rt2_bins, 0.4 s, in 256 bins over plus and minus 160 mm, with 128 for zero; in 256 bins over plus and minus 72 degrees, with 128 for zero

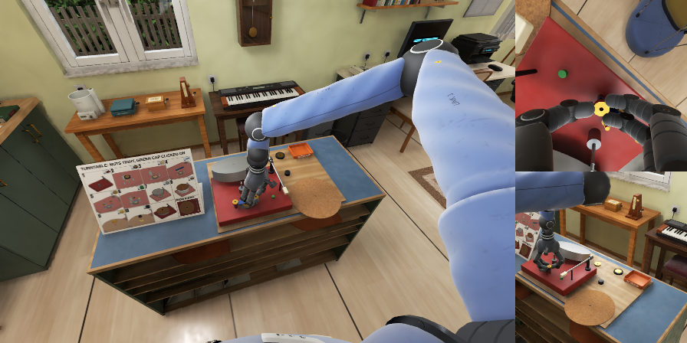R 674 -67 949, 1 4 -100, -71 70 2, 12, tips 0 -21 158, 15 15 160, -15 13 159. Base. Head -7 46. Camera 139 -14 1673, 69 -8 -72, -12 -99 0

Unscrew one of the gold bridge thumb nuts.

0 128 128 128 126 126 201 255 128 128 128 128 128 128 128 128 128 128 128 128 128 128
